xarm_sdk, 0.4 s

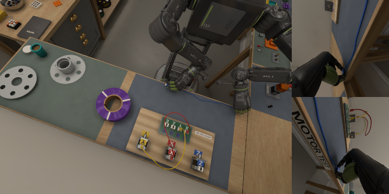R 426 -125 13, 7 -70 -71, 100 3 6, 7, tips 15 27 124, 17 53 125, 6 43 70, -10 40 62, -21 39 56. L 423 307 13, 6 70 -72, -100 3 -5, 6, tips 15 -28 124, 16 -53 125, 6 -44 68, -10 -40 60, -21 -40 54. Base. Camera 798 -186 717, -35 -6 -94, -33 94 7
right.set_servo_cartesian([425.6, -125.3, 13.1, 175.3, 44.2, 88.6])
right.set_gripper_position(58)
right.move_thumb(15.0, 26.7, 124.2)
right.move_index(16.8, 53.1, 125.2)
right.move_middle(6.3, 43.4, 70.2)
right.move_ring(-9.7, 40.0, 62.1)
right.move_little(-20.9, 39.5, 56.2)
left.set_servo_cartesian([423.5, 307.5, 12.7, -175.9, 44.2, -88.8])
left.set_gripper_position(52)
left.move_thumb(14.7, -27.6, 124.5)
left.move_index(16.4, -53.1, 124.8)
left.move_middle(6.4, -43.9, 68.4)
left.move_ring(-9.6, -40.1, 60.2)
left.move_little(-21.1, -39.7, 54.5)
base.move(0.0, 0.0, 0.0)

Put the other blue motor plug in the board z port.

right.set_servo_cartesian([422.1, -126.0, 11.9, 176.3, 43.9, 89.3])
right.set_gripper_position(51)
right.move_thumb(14.9, 25.7, 124.1)
right.move_index(16.7, 54.0, 125.2)
right.move_middle(6.3, 43.4, 69.7)
right.move_ring(-9.6, 40.0, 61.8)
right.move_little(-20.7, 39.8, 56.2)
left.set_servo_cartesian([420.5, 307.5, 12.1, -176.7, 44.0, -89.4])
left.set_gripper_position(46)
left.move_thumb(14.7, -26.6, 124.4)
left.move_index(16.5, -54.2, 124.8)
left.move_middle(6.5, -43.9, 68.2)
left.move_ring(-9.6, -40.1, 60.0)
left.move_little(-20.9, -39.7, 53.8)
base.move(0.3, -0.1, 0.0)
